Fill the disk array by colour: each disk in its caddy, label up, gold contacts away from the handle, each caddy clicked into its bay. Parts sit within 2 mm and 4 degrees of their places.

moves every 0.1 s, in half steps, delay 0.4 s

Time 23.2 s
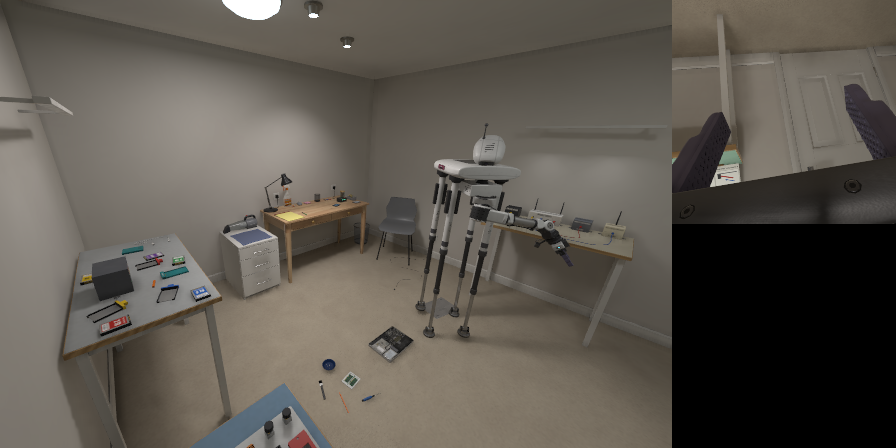C520 R822658563555577467551500586090e700598589

B489472433
B488471430
B488471429
B489471431
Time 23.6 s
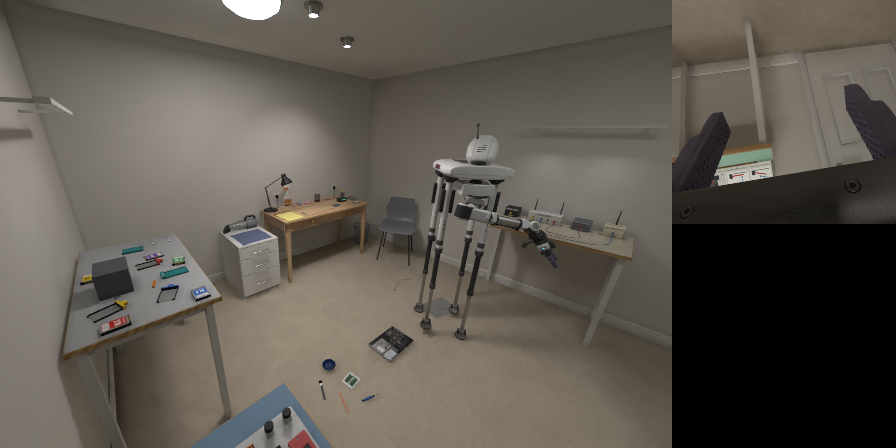C520 R796658558551577461561500579090e678598599

B490473436
B492477444
B493481453
B495486465
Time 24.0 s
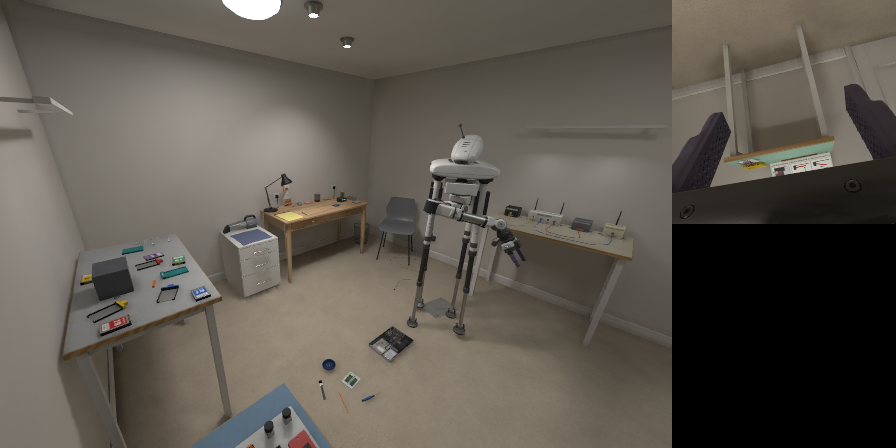C520 R748658559542577451576500565090e641598623

B497491478
B499496490
B500498493
B499497485
